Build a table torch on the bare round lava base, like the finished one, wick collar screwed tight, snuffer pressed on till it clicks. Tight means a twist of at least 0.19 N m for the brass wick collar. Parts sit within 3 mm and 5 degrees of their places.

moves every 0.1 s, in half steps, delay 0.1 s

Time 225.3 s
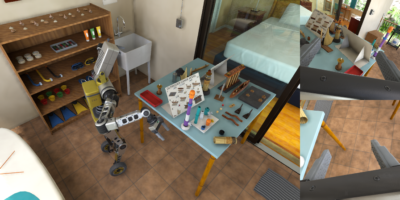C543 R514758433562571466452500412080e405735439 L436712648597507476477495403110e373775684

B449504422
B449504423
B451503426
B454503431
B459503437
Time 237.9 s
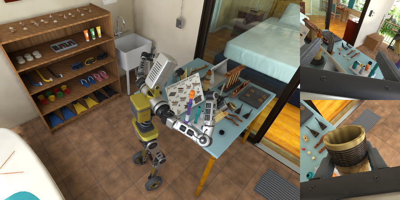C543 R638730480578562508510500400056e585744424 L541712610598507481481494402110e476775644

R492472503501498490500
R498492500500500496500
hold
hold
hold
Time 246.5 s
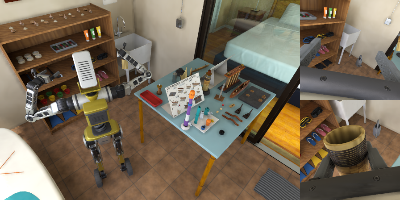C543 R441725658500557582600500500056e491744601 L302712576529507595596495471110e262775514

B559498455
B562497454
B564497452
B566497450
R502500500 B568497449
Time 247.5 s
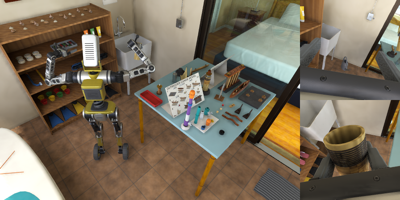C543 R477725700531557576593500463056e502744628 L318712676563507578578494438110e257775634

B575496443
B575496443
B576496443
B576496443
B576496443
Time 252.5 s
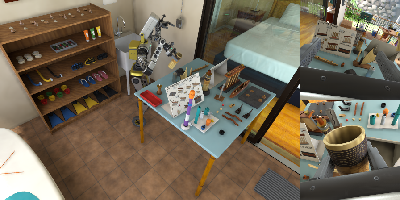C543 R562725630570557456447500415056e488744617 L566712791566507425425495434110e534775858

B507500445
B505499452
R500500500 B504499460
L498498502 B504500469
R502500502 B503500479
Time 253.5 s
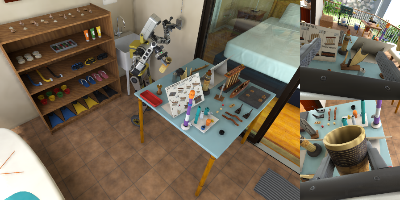C543 R542725615561557445433500426056e466744616 L575712772551507414414495449110e557775844

hold
R498500500
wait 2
R509508515498492498500
R523518532498484496500
R537530553495476494500
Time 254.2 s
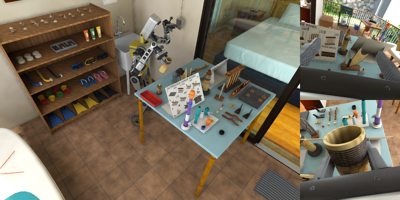C543 R544726617563556447436500424056e465745616 L576712772551507414414495449110e557775844

R546540568495468492500
R551544576495464492500
R551544578495462492500
R551544578497462490500
R549540576497464490500
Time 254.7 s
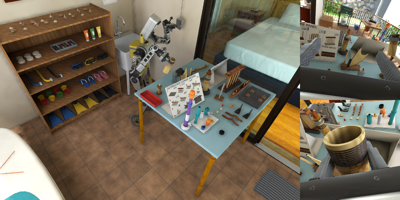C543 R557737636580549466461500408056e465750616 L576712772551507414414494449110e557775844

R538532563497470492500
R526524544497478494500
R514512521500488498500
R505504508
hold
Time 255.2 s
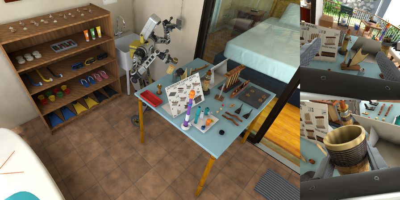C543 R564744647588544483481500402056e467753616 L576712772551507414414495449110e557775844

hold
R507506513500494498500
R519514530500486496500
R531526553499478492500e516514503
R539532573499470490500
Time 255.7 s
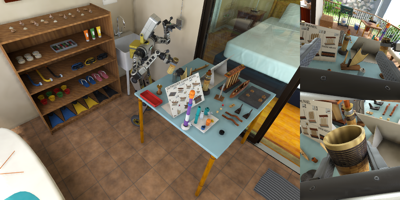C543 R567746652590542489488500401056e469755616 L575712772551507414414495449110e557775844

R542534585499466490500
R542534589501466490500
R543532593501466488500
R541530597501466488500
R539526599503466490500e556536521
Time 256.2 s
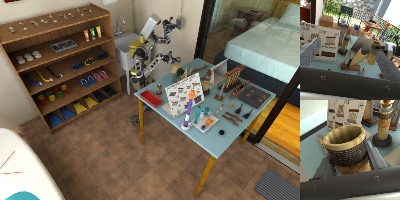C543 R578755676593533518519500402056e482766620 L576712772551507414414494449110e557775843

R537524599503468490500e556534523
R535522599505468488500e559536533
R533522601505468490500e557536535
R533520601505470490500e560530539
R533520599505470490500
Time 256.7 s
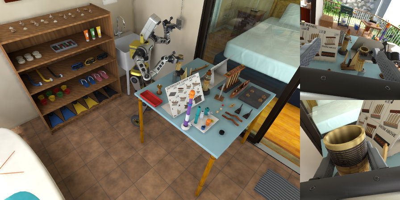C543 R588761703586522546547500412056e498775629 L576712772551507414414495449110e557775844

R531520596507470491500
R528520588507474491500
R520530560503482494500
R511540531502490498500
R503544512e497512506
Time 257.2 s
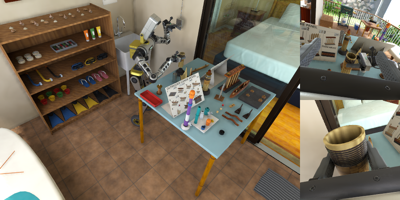C543 R596769725575514565565499424056e508781638 L576712772551507414414494449110e557775844

R500542502e492514503
R500536498500500500500
R500528498
R502518500
R504518498
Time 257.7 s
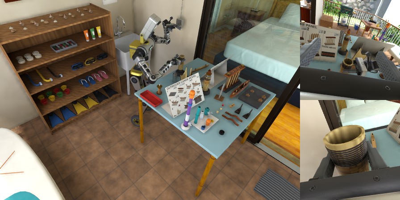C543 R595776726574512566566499425056e506784638 L575711772551507414414495449110e557775844

R504518498
hold
R504516498
R506508497
R506498495
R506496495
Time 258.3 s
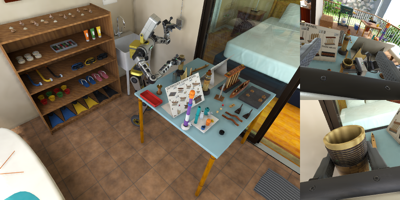C543 R596776726574513566566500425056e507783638 L575712772551507414414495449110e557775844

R506496495
R504502498
R502510500
R500512500
R500510500
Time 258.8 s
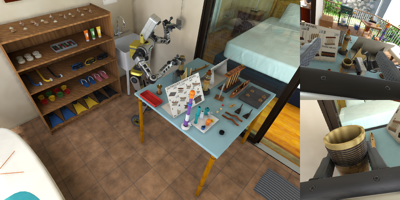C543 R597777725574514566566500425056e507783638 L576712772551507414414495449110e557775844

R500506500
hold
hold
R500514500
R500528500
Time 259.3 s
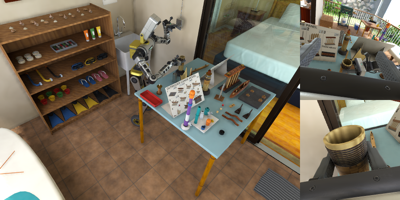C543 R597779725574514566566500425056e506784638 L576712772551507414414495449110e557775844

R500532500
R498526500500500500530
R500516500
R500506500
hold
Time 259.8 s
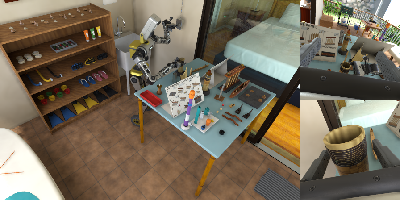C543 R597785725574513566566500425086e505787639 L576712772551507414414495449110e557775844

hold
hold
hold
R487492489 L499512484502506500496
R474480474 L495528464504514502489
R456466458e462462453 L491546443506524503500
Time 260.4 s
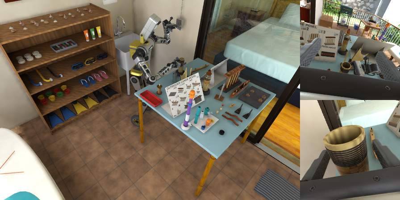C543 R595783724574514566566500425086e502786637 L575713770548508413413495452099e558777842

R449452444498500502500e454440440 L489560427510532503492
R460438437491500509500e466408439 L489566419510536503500
R480430438485500515500 L489566419510536501492
R494426438484500520500 L489568421510534501500
R501428440484500520500 L489572421510532501495
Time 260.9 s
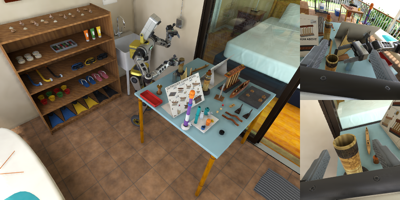C543 R586768708573524564566500425086e494761622 L572730750519517403402496480083e559786833

R502440452485498515500 L489574419508528499500
R499458468489498513500 L491574421506522499500
R499480484 L491576422504514498500
L491576424502508498500
R500500500 L491578426498502498500
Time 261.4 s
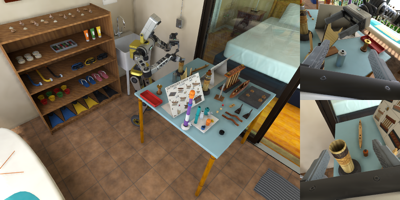C543 R585757699569538561566500425086e493751621 L569750728499522403400497500078e558796823

L494580428496496498500e460556459
L494582430494488499500
L496582432492482499500
L496582434490476497500
L498584436488472497500
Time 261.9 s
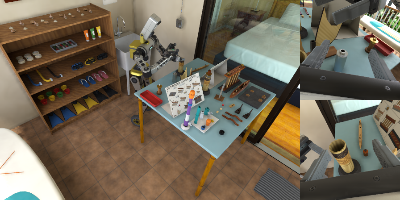C543 R586757699569538561566500425086e493751621 L567772709507517402400498493078e542812812

L498584438486468495500
L497580444488468495500
L496564456490472495500
L497546470492480497500e414514462
L501526484e450506476
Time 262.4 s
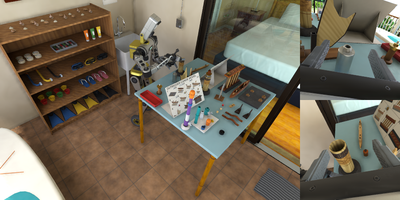C543 R585757699569538561566500425086e493751621 L566791694533504406405500467078e514822801

L502510496500496500500e483502489
hold
hold
L507506485e498500482
L513516469e503502470
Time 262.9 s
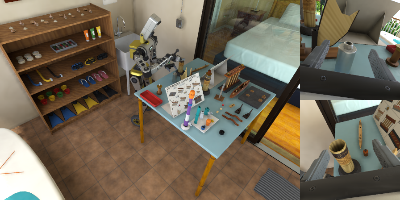C543 R586757699569538561566500425086e493751621 L566793692536503407407500464078e512822798

L520524452e515500461
L523528444e524498458
L520524452e529496469
L513518467e529496483
L507508483e517498492
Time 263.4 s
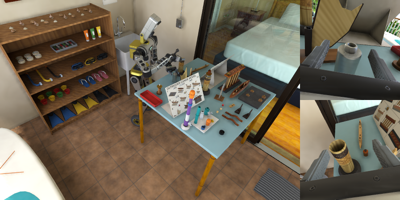C543 R586757699569538561566500425086e493751621 L571799680535503407406500465078e518822790

hold
hold
L500500500500500500460
L500500500500500500460
L500500500500500500460
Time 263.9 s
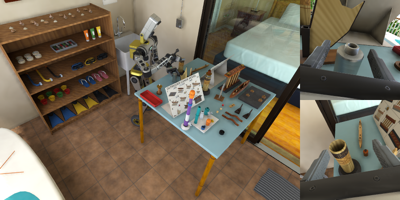C543 R586757699569538561566500425086e493751621 L572800679535503407407500465047e519822789

L500500500500500500490
L500500500500500500490
L500500500500500500490
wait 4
R489508487494498505500 L500480500
R475516472491496511500 L500456504500502500500e509498491
R458524454484496518500 L496432518500506500500e516498495
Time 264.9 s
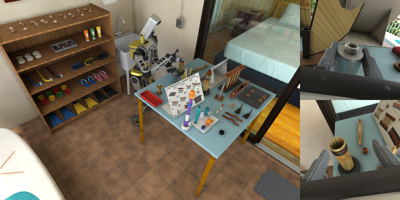C543 R583758696567543561567500426086e490751620 L572796679535503406406500465046e519821788

R447532443478494522500 L493420539500512500500e531496511
R440536435476492524500 L491424561500520500500e556490543
R438538433476492526500 L489432577500526500500
R438538431474492526500 L485438584500528500500
R437538429474492526500 L483438584500530500500
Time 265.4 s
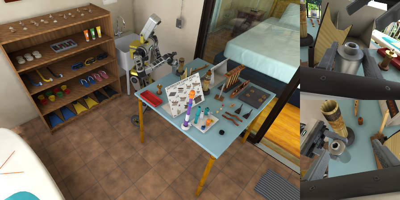C543 R567768679551568552572499430086e477748617 L569776696517504402401500483046e534818801

R437536429474492526500 L485438584500530500500
R437536429472492525500 L487442579498528500500
R437536429472492525500 L490454563498522500500
R435536428472492525500 L494466545500514500500
R435536426472492525500 L498482522500508500500
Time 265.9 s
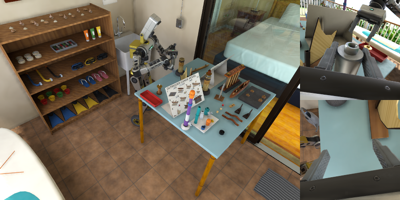C543 R550777660530588536577500436086e468747616 L566763714495504400400500505046e546807820

R437536425470492523500
R437534427470494523500
R437534427470494523500 L500500500
R437532427472492521500
R442530431474492520500
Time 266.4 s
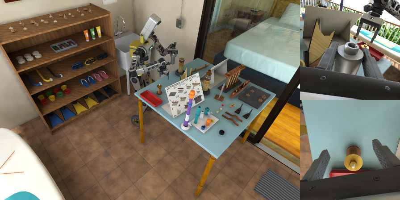C543 R533787640509599512581500442086e459747616 L566762715494504400400500506046e546807820

R453524444477494516500
R469516463483496512500
R484508481
hold
R500500498
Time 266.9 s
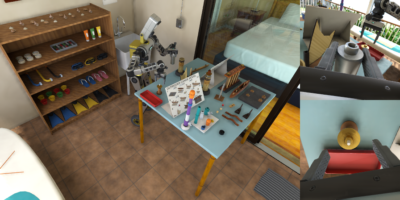C543 R525790631500600500583500445086e455747617 L566762715494504400400500506046e546807820

hold
L500498504
L498486518500504500500
L497472534500510500500
L506452550500514500500
L523436552500512500500
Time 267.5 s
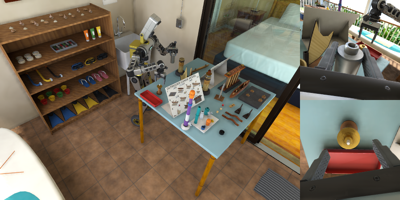C543 R525790631500600500583500444086e455747617 L565758720489504401401500511046e549803824

L553432527500496500500
L580436493500482500500
L591444468498472500500e559464463
L593458459498468500500e550470457
Re502492500 L575484465500472500500
